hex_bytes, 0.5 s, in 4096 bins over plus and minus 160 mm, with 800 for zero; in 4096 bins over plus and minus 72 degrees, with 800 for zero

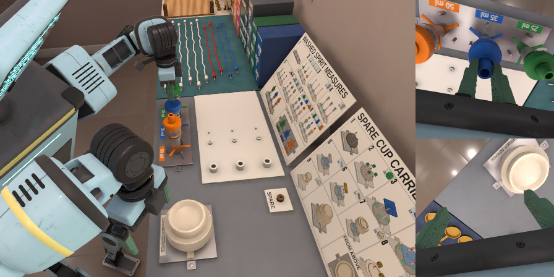R -138 517 279, 0 100 0, 41 0 91, 110. L -148 580 783, -1 100 1, -9 -1 100, 20. Base. Camera 755, -3 71 70, 100 4 0

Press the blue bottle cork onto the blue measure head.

8008008008008008000007FB7FC937800800800FFB800800800
